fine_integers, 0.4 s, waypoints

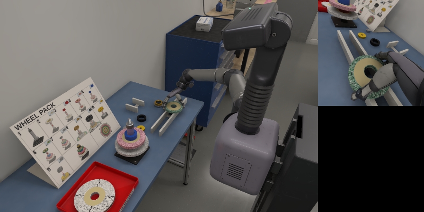R 455 -394 40, -30 38 -88, 83 55 -4, 81, tips 13 -15 101, 18 94 101, 3 92 103, -11 89 102. Base. Camera 38 558 806, 38 -71 -59, -88 -47 0
45489,-39419,3968,-12746,-23449,-2719,8060,1335,-1514,10084,1799,9421,10092,302,9217,10308,-1080,8912,10192,0,0,0

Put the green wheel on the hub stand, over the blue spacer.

45597,-39451,6524,-12668,-23299,-2817,8060,1142,183,10489,1723,7909,10537,345,8652,10417,-1036,8452,10329,-21,-4,-2
